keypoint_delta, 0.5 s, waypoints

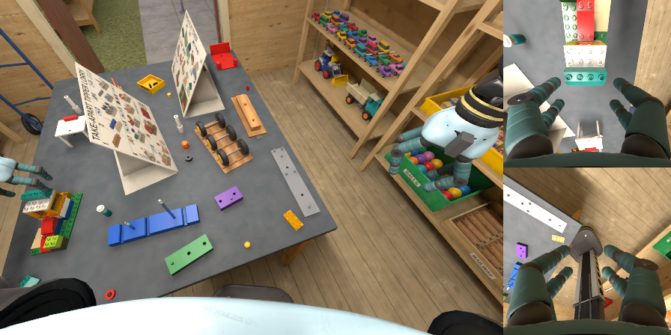R 312 337 218, -5 100 -6, 80 0 -60, 46, tips 19 -31 131, 19 31 131, -19 31 131, -19 -31 131. L -637 526 291, -3 99 12, -98 -1 -17, 73, tips 19 44 131, 19 -44 131, -19 -44 131, -19 44 131. Base. Head 4 56. Camera 1464, 0 83 56, 100 0 0

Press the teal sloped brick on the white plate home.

R500500500504500498497500503t500500500i500500500m500500500r500500499 L500496507526497505455501492t500483500i500517500m500516500r500484500 B500500500
